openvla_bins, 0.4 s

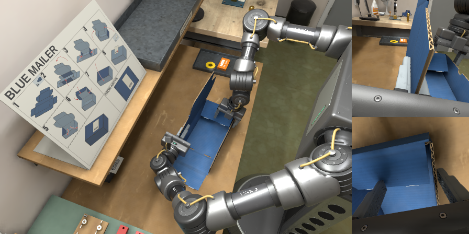R 231 16 1247, -16 52 84, 87 47 -12, 85. L 44 42 1120, 47 -71 52, 88 45 -18, 3. Base. Camera 1073, 0 -59 -80

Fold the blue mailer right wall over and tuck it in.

135 129 131 129 124 121 243 128 128 128 128 128 128 1 128 128 128
